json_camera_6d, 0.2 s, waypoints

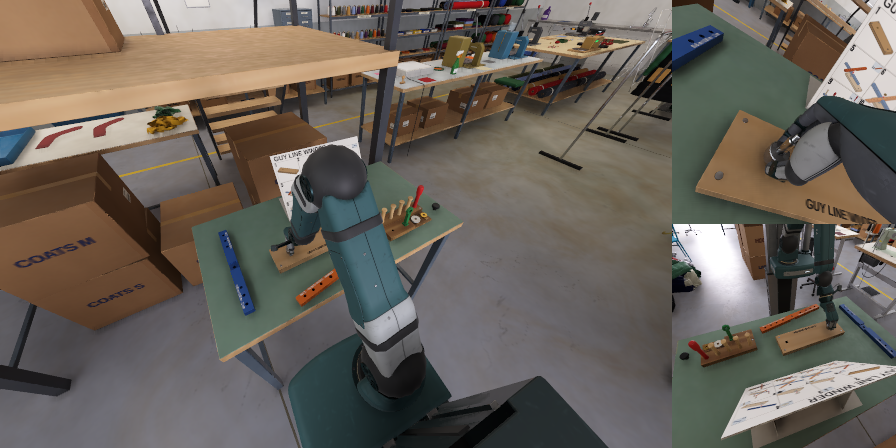R -181 97 879, -16 72 68, -31 -69 65, 14, tips 13 26 125, 15 65 124, 7 44 70. Base. Head -25 47. Camera 753, 0 -69 -73
{"arm": {"position": [-0.181, 0.097, 0.879], "rotation": [-0.936, 0.106, -0.335, -0.312, -0.690, 0.653], "gripper": 0.014, "thumb": [0.013, 0.026, 0.125], "index": [0.015, 0.065, 0.124], "middle": [0.007, 0.044, 0.070]}, "base": [0.000, 0.000, 0.000], "head": [-0.445, 0.815]}

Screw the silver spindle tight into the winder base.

{"arm": {"position": [-0.181, 0.097, 0.879], "rotation": [-0.937, 0.105, -0.333, -0.311, -0.688, 0.656], "gripper": 0.020, "thumb": [0.014, 0.022, 0.124], "index": [0.016, 0.071, 0.124], "middle": [0.007, 0.044, 0.070]}, "base": [0.000, 0.000, 0.000], "head": [-0.442, 0.815]}
